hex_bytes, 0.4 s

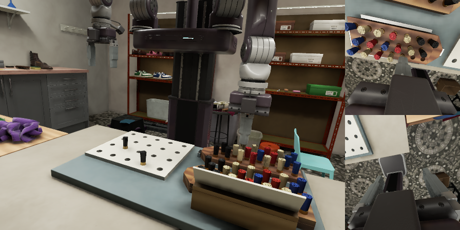R -262 22 782, 0 100 0, -91 0 42, 94. L 202 186 504, 0 100 -1, -91 1 41, 0. Base. Camera 270, 2 25 97, 100 -6 0

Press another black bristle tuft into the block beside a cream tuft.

8127E88028008008000008B28C16A2800800800FFF800800800
